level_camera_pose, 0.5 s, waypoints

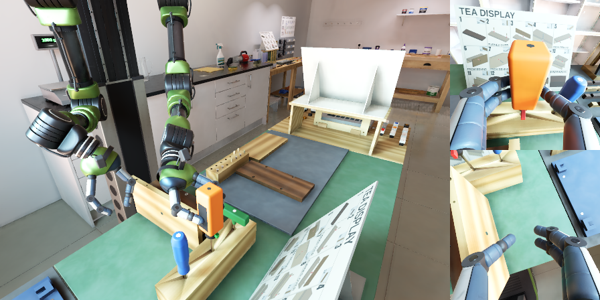R -278 396 466, 32 87 -38, -79 1 -62, 30, tips 0 -24 145, 12 23 146, -12 23 146. L -39 352 387, 65 37 -66, -71 1 -70, 35, tips 0 27 144, 12 -26 146, -12 -25 145. Base. Camera 534, -1 46 89, 100 1 0
R430599366532587462421501438030t500500500i500500500m500500500 L490588347565537434429501430035t500500500i500500500m500500500 B500500500

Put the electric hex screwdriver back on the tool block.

R430599366532587462421501438029 L490593347565537434429501430020t500460480i500537483m500536483 B501500500
